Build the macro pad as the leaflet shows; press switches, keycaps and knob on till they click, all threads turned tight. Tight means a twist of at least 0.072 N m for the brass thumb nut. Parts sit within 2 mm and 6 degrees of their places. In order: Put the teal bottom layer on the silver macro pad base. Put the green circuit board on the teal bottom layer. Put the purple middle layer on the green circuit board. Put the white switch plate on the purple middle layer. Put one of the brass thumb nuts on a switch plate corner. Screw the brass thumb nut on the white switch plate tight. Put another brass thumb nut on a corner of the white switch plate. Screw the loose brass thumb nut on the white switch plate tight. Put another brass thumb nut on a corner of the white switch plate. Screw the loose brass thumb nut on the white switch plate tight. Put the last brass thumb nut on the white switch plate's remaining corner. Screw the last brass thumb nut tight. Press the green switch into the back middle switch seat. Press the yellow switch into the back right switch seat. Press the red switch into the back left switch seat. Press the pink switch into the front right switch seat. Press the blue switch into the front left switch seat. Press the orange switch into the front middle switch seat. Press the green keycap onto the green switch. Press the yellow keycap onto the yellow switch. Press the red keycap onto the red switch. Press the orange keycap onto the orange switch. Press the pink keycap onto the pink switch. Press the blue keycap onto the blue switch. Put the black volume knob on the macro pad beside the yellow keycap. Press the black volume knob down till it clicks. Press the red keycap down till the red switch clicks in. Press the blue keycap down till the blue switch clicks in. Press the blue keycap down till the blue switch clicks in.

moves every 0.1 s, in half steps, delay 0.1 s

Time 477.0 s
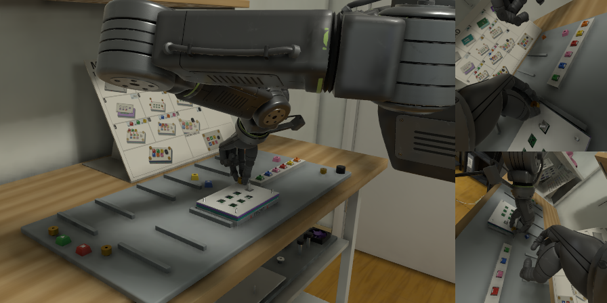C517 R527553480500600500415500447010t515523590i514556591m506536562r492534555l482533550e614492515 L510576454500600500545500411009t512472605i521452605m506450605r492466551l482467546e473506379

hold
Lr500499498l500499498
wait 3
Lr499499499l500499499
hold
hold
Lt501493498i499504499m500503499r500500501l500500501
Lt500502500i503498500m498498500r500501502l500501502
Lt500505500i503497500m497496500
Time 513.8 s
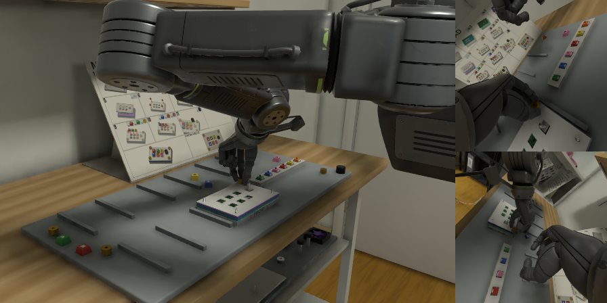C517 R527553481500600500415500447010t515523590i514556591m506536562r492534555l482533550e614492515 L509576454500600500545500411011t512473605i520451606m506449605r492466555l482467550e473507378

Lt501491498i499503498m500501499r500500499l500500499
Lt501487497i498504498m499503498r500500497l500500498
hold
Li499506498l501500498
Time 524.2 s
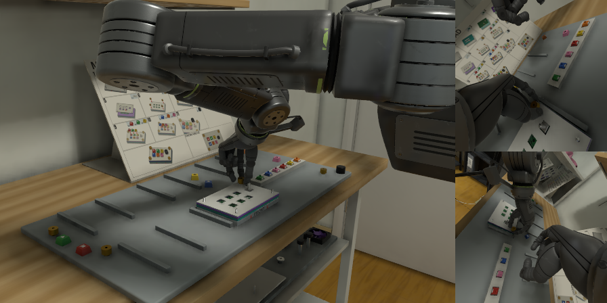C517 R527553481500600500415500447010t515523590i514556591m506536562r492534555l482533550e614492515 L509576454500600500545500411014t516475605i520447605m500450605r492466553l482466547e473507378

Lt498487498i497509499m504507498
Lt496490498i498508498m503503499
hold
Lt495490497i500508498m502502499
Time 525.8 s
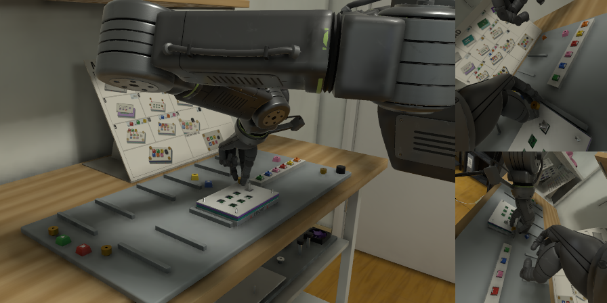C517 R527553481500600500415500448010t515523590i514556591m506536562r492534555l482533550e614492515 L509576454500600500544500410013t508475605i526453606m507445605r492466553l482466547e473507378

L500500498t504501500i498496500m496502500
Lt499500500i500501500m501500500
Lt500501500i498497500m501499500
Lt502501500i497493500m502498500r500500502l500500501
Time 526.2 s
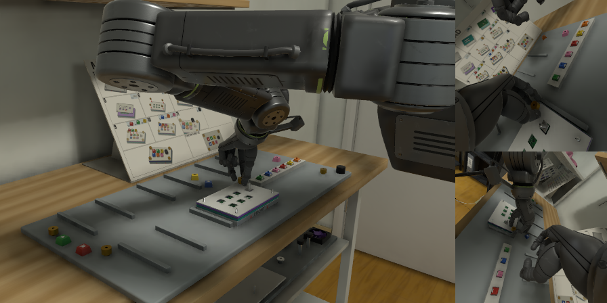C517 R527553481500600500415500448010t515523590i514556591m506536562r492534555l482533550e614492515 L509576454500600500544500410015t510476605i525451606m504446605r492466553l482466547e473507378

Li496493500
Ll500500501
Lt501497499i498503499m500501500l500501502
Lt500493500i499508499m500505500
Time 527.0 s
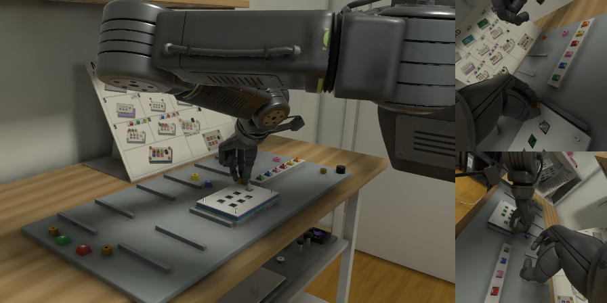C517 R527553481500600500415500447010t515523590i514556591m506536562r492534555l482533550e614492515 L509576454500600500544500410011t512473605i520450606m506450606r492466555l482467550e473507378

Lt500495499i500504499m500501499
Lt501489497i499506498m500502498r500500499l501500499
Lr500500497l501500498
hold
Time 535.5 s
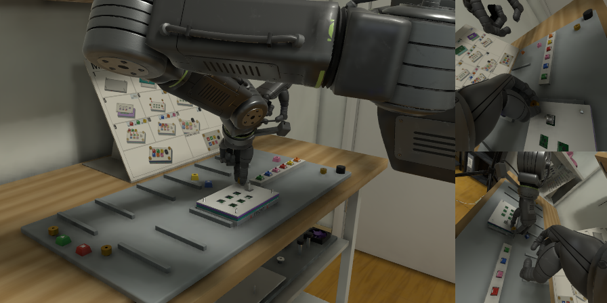C517 R526554480500600500415500447010t515523590i514556591m506536562r492534555l482533550e614492515 L509577454500600500500500400006t515471604i520451605m505453604r492467550l482467546e472500374

L502498498500552500500
L502498498500552500500t497482493i498512496r499499499l500499499e515448527
L502498498500552500500e507476516
L502498500500552500500t494483493i497513495r500499499l500499499e493526495
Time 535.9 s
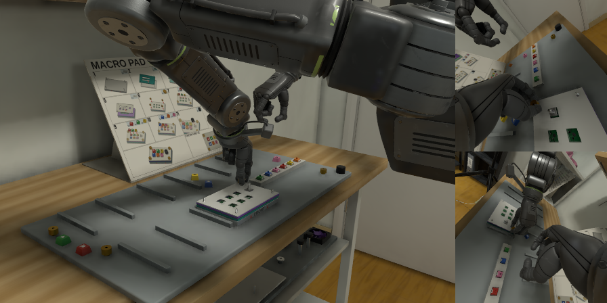C517 R526553481500600500415500447010t515523590i514556591m506536562r492534555l482533550e614492515 L509577454500600500473500404005t517470604i520451605m505453604r492467549l482467544e474491376

L502498498502552500500
L502496498502554500500
L502498498502554498500t492482492m500504498r500499499l500499500
L502498498500554498500
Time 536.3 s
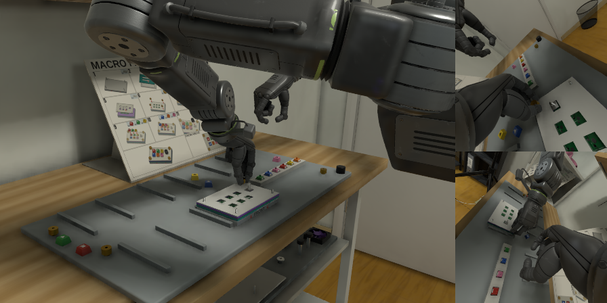C517 R526553480500600500415500447010t515523590i514556591m506536562r492534555l482533550e614492515 L509577454500600500442500418005t518470604i520450606m504454604r492466548l482466543e473497375

L502498498500552500500
L502498498500552500500
L502498498502554500500t491483493r499499500
L502498498502554500500e508522530
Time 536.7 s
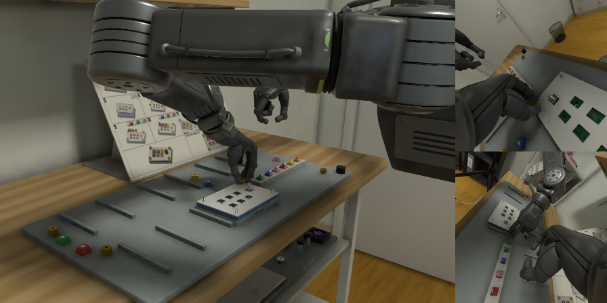C517 R526553480500600500415500448010t515523590i514556591m506536562r492534555l482533550e614492515 L509577454500600500420500440005t517470604i520450606m504454604r492465547l482465543e472507375

L502498498500554500500
L502498498500544502500t491482492
L502498498500528502500
hold
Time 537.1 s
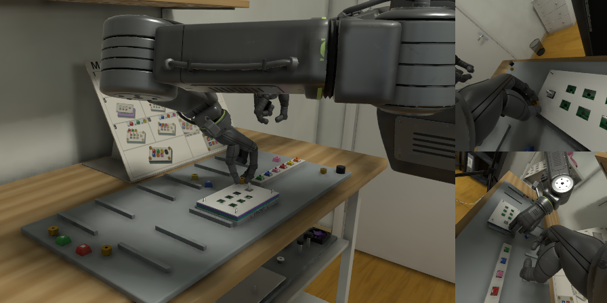C517 R527553481500600500415500448010t515523590i514556591m506536562r492534555l482533550e615492515 L509577454500600500406500466006t516470604i520450606m504454604r491464547l482465543e474511380

hold
L502498498500502500500
hold
hold
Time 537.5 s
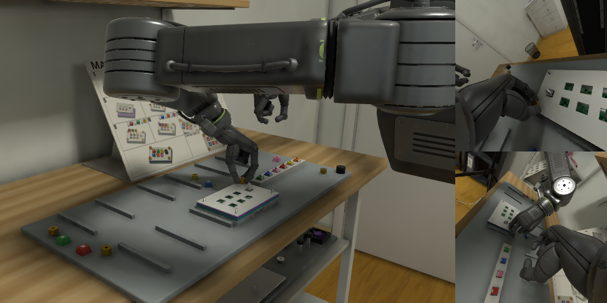C517 R526553481500600500415500447010t515523590i514556591m506536562r492534555l482533550e615492515 L509577454500600500404500471006t516470604i520450606m504454604r491464547l482465543e474511381

Lt495486495i498511496m501503498
Lt497495498i499504498m500501499
Lt500501500i500499500m500499500
hold
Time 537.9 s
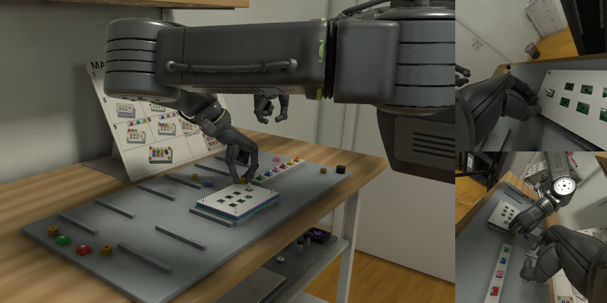C517 R526553481500600500415500448010t515523590i514556591m506536562r492534555l482533550e615492515 L509577455500600500404500472007t516471604i520450605m504453604r491464547l482465543e474511381

Lt499501500i500498500m500498500
Lt499502500i500498500m500497500
Lt498505500i500494500m500493501r500500501l500500501
Lt497506500i500495500m500491501l500501503
Lt497504500i500497500m501492501r500502505l501502504
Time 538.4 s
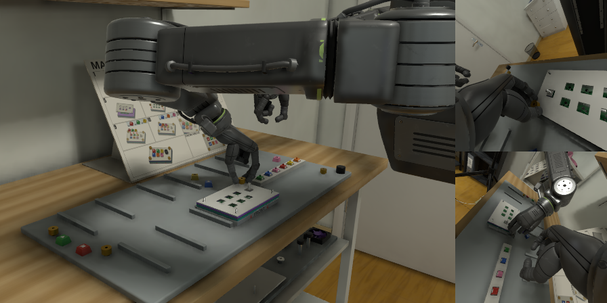C517 R527553481500600500415500448010t515523590i514556591m506536562r492534555l482533550e615492515 L509576455500600500404500472014t516474604i520446606m504450604r491464547l482465543e474511381

Lt498501500m501497501r500501503l500501503
Lm501500500
Lr500500502l500500501
L501496496t499500500l500500501
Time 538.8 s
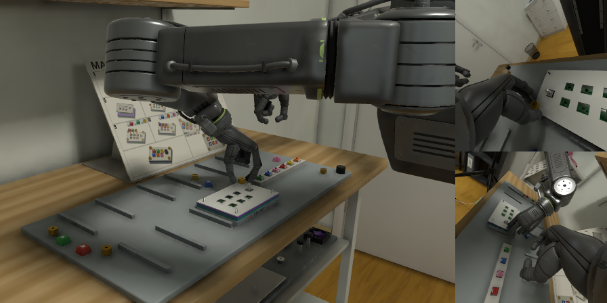C517 R527553481500600500415500447010t515523590i514556591m506536562r492534555l482533550e614492515 L509576455500600500404500472022t513478604i520443606m505444605r491465551l481466547e474511381

L501488496l500500501
L497476495r500500502l500500501
L478468486500492500500
L455466471500484500500r500500502
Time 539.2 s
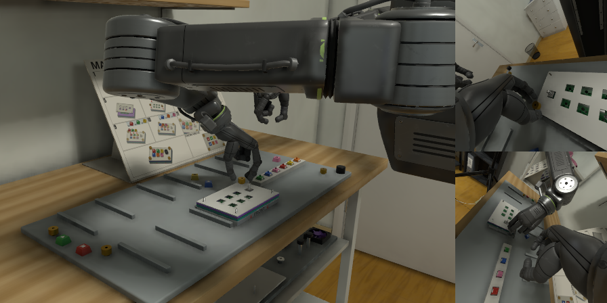C517 R527553481500600500415500447010t515523590i514556591m506536562r492534555l482533550e614492515 L509574454500600500404500472021t513478604i520443606m505444605r491466554l481466548e474510381

L426476451500474500500l501500501e482482425
L406488439500466500500e483486411
L393498430500462500500e486492404
L388500429500460500500l500501501e492498407
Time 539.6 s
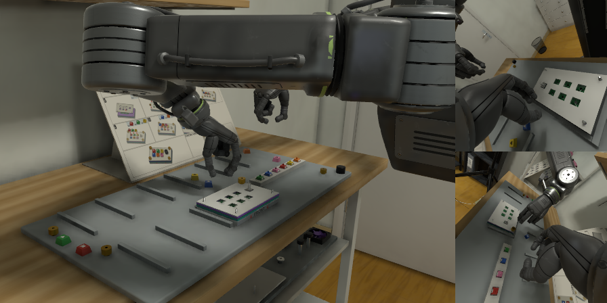C517 R527553481500600499415500447010t515523590i514556591m506536562r492534555l482533550e614492515 L496571446500600500410500457021t513478604i520443606m505444605r491466555l482466549e471507370

L388500429500460500500e497500414
L387500431500460500500
L388500429500462502500
L388500429498462502500
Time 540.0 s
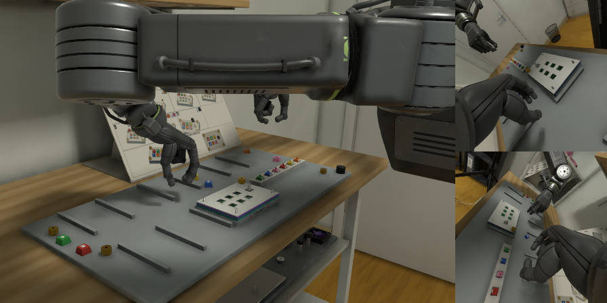C517 R526553480500600500415500448010t515523590i514556591m506536562r492534555l482533550e614492515 L477571435501600501423501437021t513478604i520443606m505444605r491466555l482467550e470507354

L388500429498460502500e506498446
L388502429500460500500
L387500431500460500500
L388500429500460500500
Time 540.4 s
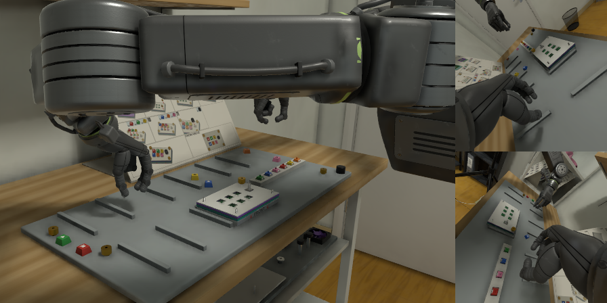C517 R526553480500600500415500447010t515523590i514556591m506536562r492534555l482533550e614492515 L457571423500600500440501420021t513478604i520443606m505444605r491466555l482467550e472507343

L389500431500460502500
L393502432500462502500e503506486
L408510441500468502500e500506498
L427520455500474502500e498506508
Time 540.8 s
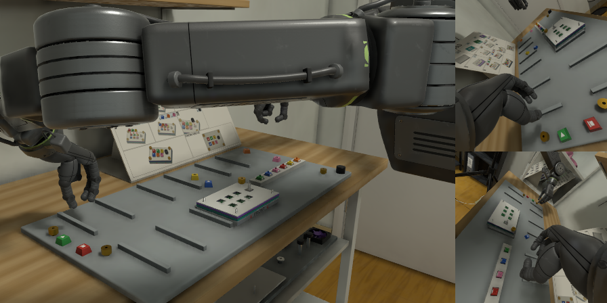C517 R526553480500600500415500448010t515523590i514556591m506536562r492534555l482533550e614492515 L437571411501600501460501409021t513478604i520443606m505444605r491466555l482467550e473509337

L456528473498484502500e497512514
L480530486
L496522497
L500510500500498502500
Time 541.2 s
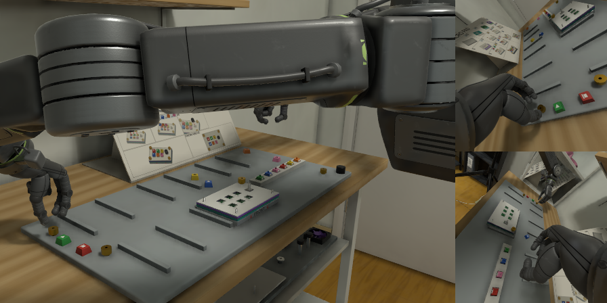C517 R526553480500600500415500447010t515523590i514556591m506536562r492534555l482533550e614492515 L430576406501600500468500405021t513478604i520443606m505444605r491466555l482467550e473511338

L502502500
hold
hold
hold
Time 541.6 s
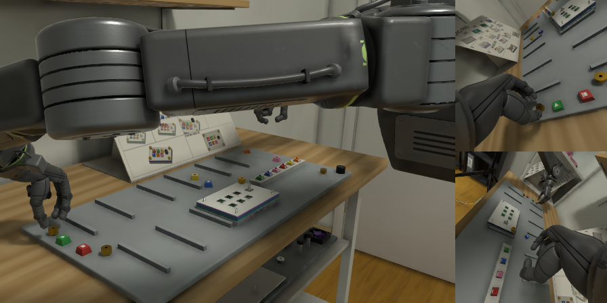C517 R526553480500600500415500447010t515523590i514556591m506536562r492534555l482533550e614492515 L430577406500600500469500405021t513478604i520443606m505444605r491466555l482467550e473511338

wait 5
L502510500
L504522501
L504528501
L504522499
L502512500
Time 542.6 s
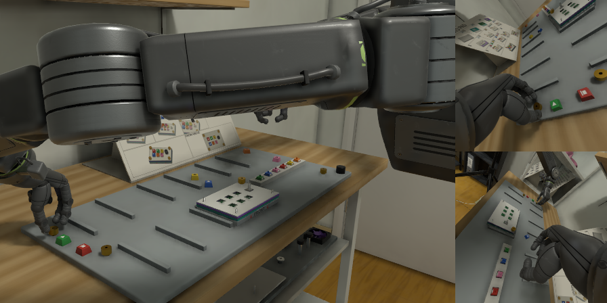C517 R526553480500600500415500447010t515523590i514556591m506536562r492534555l482533550e614492515 L430580407500600500469500405021t513478604i520443606m505444605r491466555l482467550e473513339

hold
hold
hold
L502498498t500497500i500504500m500502500
Lt500495500i500506500m500505500
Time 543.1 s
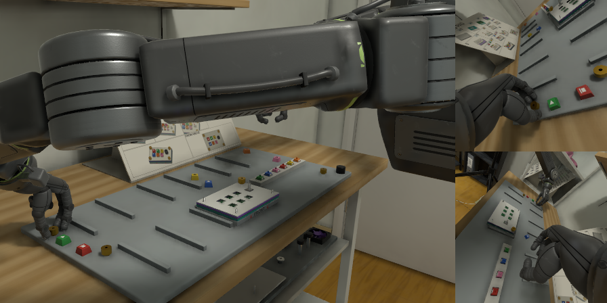C517 R526553480500600500415500447010t515523590i514556591m506536562r492534555l482533550e614492515 L430582407500600500469500405021t513478604i520443606m505444605r491466555l482467550e473514340

Li500506500
Lt500495500i500507499m500505500
Lt500496500i500507500m500505500
Lt500501500i500505500m500501500
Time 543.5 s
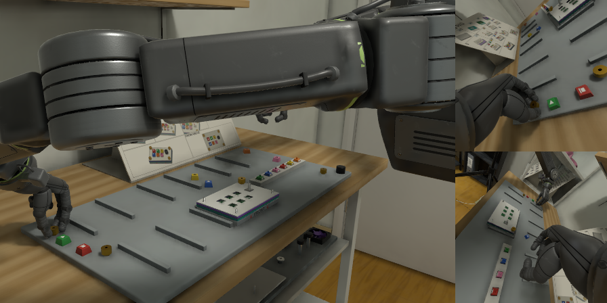C517 R526553480500600500415500447010t515523590i514556591m506536562r492534555l482533550e614492515 L430582407500600500469500405012t513473605i520450606m505449605r491466555l482467550e473514339

Lt500495498i499502499m500501499
Lt501490497i499503498m500503498r500500498l501500498
Lt501489496i499502498
Lt502490497i499504498m500504498r500500498
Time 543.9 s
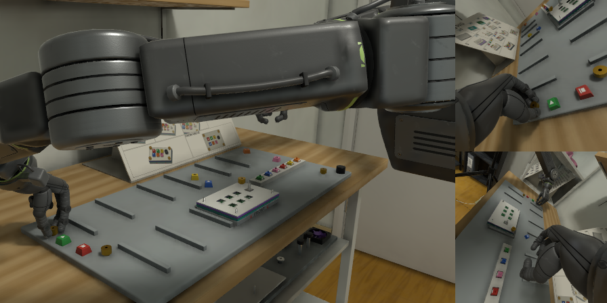C517 R526553480500600500415500447010t515523590i514556591m506536562r492534555l482533550e614492515 L430582407500600500469500405010t512473604i520452606m505450605r491466555l482467550e473514339

Li499505498m500505498r500500498l501500498
Lt501492498r500500498
Lr500500498l501500498
hold
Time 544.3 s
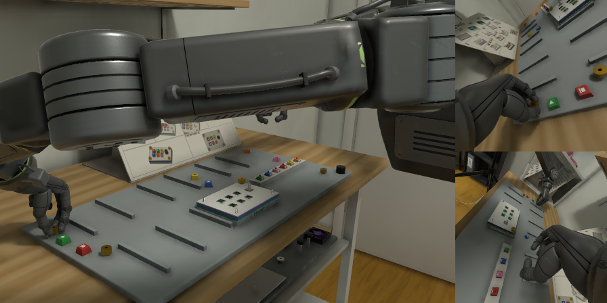C517 R526553480500600500415500447010t515523590i514556591m506536562r492534555l482533550e614492515 L430582407500600500469500405009t513472604i520451605m505450605r492466552l483467547e473514339

Lt501494499i499503499m500503499r500500498l500500498
L502496500r500500498
L502490500r500499498l500499499
L504476501t501493498
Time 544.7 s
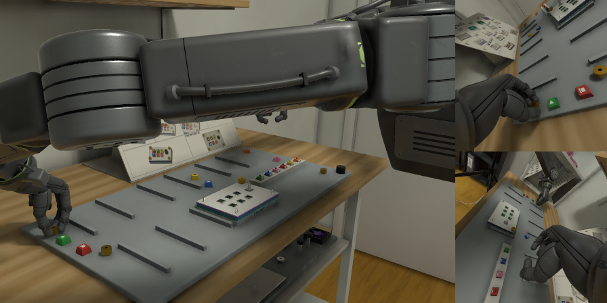C517 R526553480500600500415500447010t515523590i514556591m506536562r492534555l482533550e614492515 L430582407500600500469500405009t513472605i520452605m506450605r492466550l482467545e473514339

L508460502
L527452507500492500500
L555454519500480500500
L587466533500468500500e514466448
